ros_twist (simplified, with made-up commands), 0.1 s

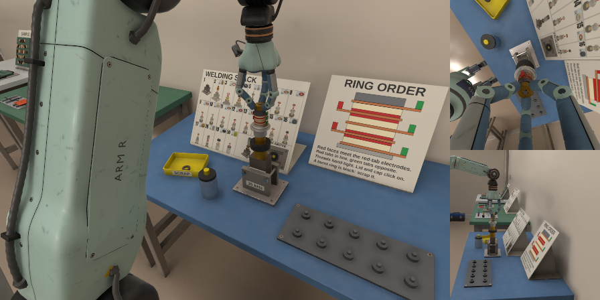R 482 51 289, 0 -1 -100, 60 -80 0, 19, tips 0 -17 146, 16 7 146, -14 10 145. Base. Camera -42 -220 559, 66 50 -57, 55 -83 -8

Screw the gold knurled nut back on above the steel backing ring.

twist: {linear: {x: 0.000, y: 0.000, z: 0.000}, angular: {x: 0.00, y: 0.00, z: 0.00}}
gripper: {position: 0.004}
thumb: {thumb_x: 0.000, thumb_y: -0.054, thumb_z: 0.040}
index: {index_x: 0.076, index_y: 0.034, index_z: 0.070}
middle: {middle_x: -0.068, middle_y: 0.035, middle_z: 0.063}
cmd_vel: {linear: {x: 0.000, y: 0.000}, angular: {z: 0.00}}
